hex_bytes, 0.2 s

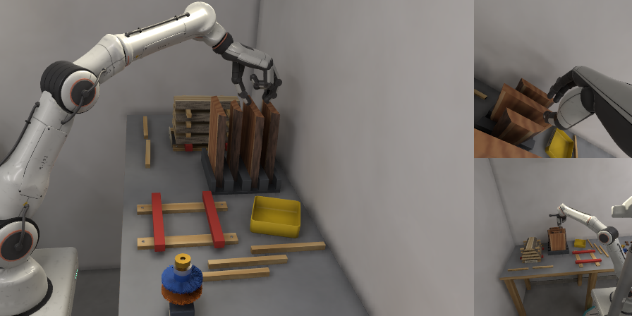R 95 451 1346, 21 98 4, 96 -22 18, 35, tips 21 38 176, 33 95 178, 9 94 178, -14 57 94, -30 55 84. Base. Camera 741, 3 44 90, 100 -8 0

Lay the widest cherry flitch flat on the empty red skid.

8147E48BB800800800CBE80080D8008007E08008007F3800800800800800800800800800800
